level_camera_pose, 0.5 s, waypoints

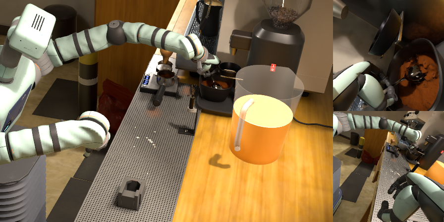R -117 932 1180, -27 95 17, 53 0 85, 10, tips 14 24 90, 15 55 91, 6 37 62. L 253 971 1738, 4 96 29, -85 19 -50, 0, tips 15 -32 91, 16 -44 92, 6 -38 54. Camera 1050, 5 55 83, 100 -9 0
R471733545473595517553500585010t500500500i500500500m500500500 L563743685504596529415519450000t500500500i500500500m500500500

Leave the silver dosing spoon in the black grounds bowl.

Ri500499500 L563743685504596529415519450007t500509500i499489499m500501503
